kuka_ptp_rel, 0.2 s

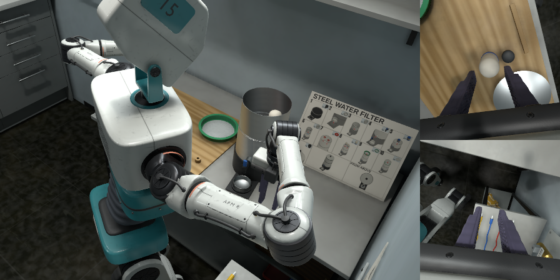R joints 129 63 -115 130 -71 88 -151, 332 -254 273, 0 0 -100, 54 -84 0, 32. L joints 100 115 -108 119 -98 84 -71, 240 521 130, 1 0 -100, -97 -24 -1, 56. Torso joints 383. Base. Camera -148 -803 1119, 34 67 -66, 91 -41 5

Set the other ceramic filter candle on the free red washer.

R: PTP_REL {A1 0.05, A2 0.10, A3 0.01, A4 0.09, A5 0.00, A6 0.03, A7 0.01}
L: PTP_REL {A1 -1.67, A2 -1.66, A3 -3.31, A4 -0.72, A5 -2.01, A6 -4.22, A7 1.46}
